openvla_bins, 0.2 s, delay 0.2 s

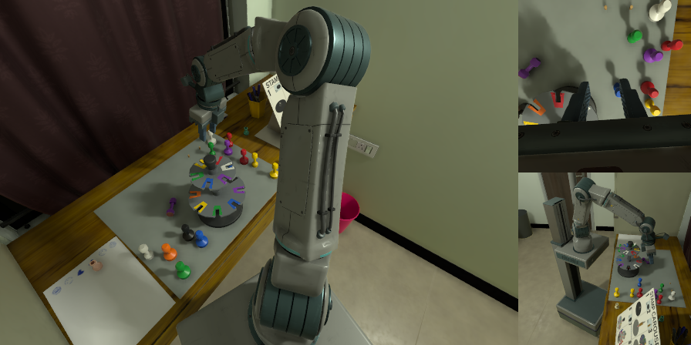R -164 -127 767, -19 55 81, 53 -63 56, 38. Base. Camera 697, 0 -66 -75

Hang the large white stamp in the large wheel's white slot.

120 113 168 134 110 128 87 128 128 128
